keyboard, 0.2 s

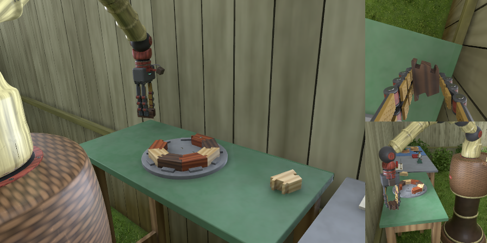R -165 334 1141, 0 100 0, 44 0 90, 46. Base. Camera 416, -2 33 94, 100 5 0

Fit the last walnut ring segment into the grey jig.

> d11 r14 s26 e14 x8
